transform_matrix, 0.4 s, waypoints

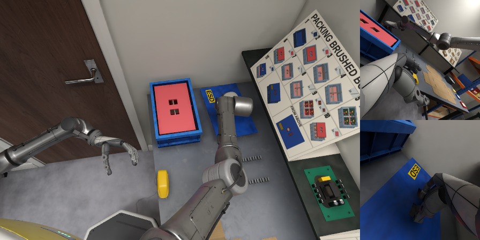R 804 -384 831, 8 -13 -99, 90 44 2, 12, tips 16 28 122, 19 63 124, 7 48 68, -11 46 61. L 370 -24 952, -78 -59 -21, -60 80 0, 81, tips 11 -3 134, 25 -99 136, 6 -100 136, -11 -100 132. Base. Camera 187 -297 1766, 47 12 -88, 25 -97 0
right matrix: -0.434 0.897 0.084 0.804 0.887 0.442 -0.134 -0.384 -0.158 0.016 -0.987 0.831; gripper: 0.012; thumb: 0.016 0.028 0.122; index: 0.019 0.063 0.124; middle: 0.007 0.048 0.068; ring: -0.011 0.046 0.061
left matrix: -0.168 -0.601 -0.781 0.370 -0.128 0.799 -0.588 -0.024 0.977 0.001 -0.211 0.952; gripper: 0.081; thumb: 0.011 -0.003 0.134; index: 0.025 -0.099 0.136; middle: 0.006 -0.100 0.136; ring: -0.011 -0.100 0.132
base: 0.000 0.000 0.000

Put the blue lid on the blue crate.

right matrix: -0.427 0.901 0.082 0.802 0.891 0.434 -0.135 -0.377 -0.157 0.016 -0.988 0.857; gripper: 0.000; thumb: 0.017 0.037 0.120; index: 0.021 0.054 0.120; ring: -0.011 0.046 0.060
left matrix: -0.168 -0.602 -0.781 0.370 -0.127 0.799 -0.588 -0.024 0.977 0.001 -0.211 0.951; index: 0.025 -0.100 0.136
